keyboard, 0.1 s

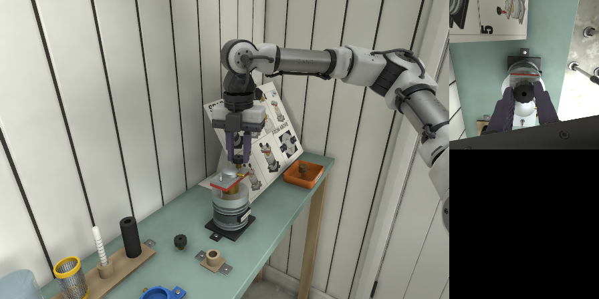R 28 271 570, 0 100 0, 94 0 -33, 27. Camera 445, -1 41 91, 100 2 0

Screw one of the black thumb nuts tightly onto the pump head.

> f1 e10 z11
